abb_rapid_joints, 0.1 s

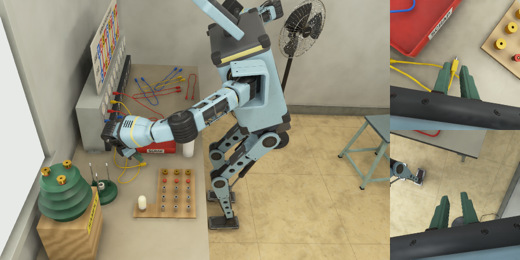R joints 99 145 -104 128 98 -55 -53, 108 -552 102, 22 12 -97, 49 -87 0, 22. L joints 107 47 -103 68 114 -92 -136, 487 354 56, -46 -22 -86, -44 90 1, 19. Torso joints 426. Base. Camera 314 1429 1117, -4 -77 -64, -100 1 6
T_ROB_R: MoveAbsJ [99.3,145.1,-104.3,128.4,98.0,-54.8,-53.2], vmax, fine, tool0;
T_ROB_R: g_MoveTo 21.7;
T_ROB_L: MoveAbsJ [106.5,47.3,-103.1,68.3,113.7,-92.2,-135.7], vmax, fine, tool0;
T_ROB_L: g_MoveTo 18.7;
Set_torso [425.6];
Set_base [0.0,0.0,0.0];

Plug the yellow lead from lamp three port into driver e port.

T_ROB_L: MoveAbsJ [105.1,47.3,-103.2,68.7,112.7,-91.1,-136.9], vmax, fine, tool0;
Set_base [0.0,0.1,0.0];
